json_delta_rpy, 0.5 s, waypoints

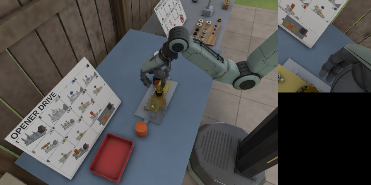R 552 178 143, -21 1 -98, 98 -1 -21, 45, tips 16 21 149, 31 86 150, 8 86 150, -14 48 80. Camera 366 686 778, 29 -54 -79, -91 -42 -4

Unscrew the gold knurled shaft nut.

{"arm": {"position": {"x": 12.7, "y": 25.6, "z": 0.1}, "rotation": {"roll": 0.0, "pitch": -0.3, "yaw": 0.1}, "grip": 0.29, "thumb": {"thumb_x": 6.8, "thumb_y": 11.1, "thumb_z": -1.1}, "index": {"index_x": 0.3, "index_y": 0.8, "index_z": -0.2}, "ring": {"ring_x": 0.0, "ring_y": 0.1, "ring_z": -0.4}}}
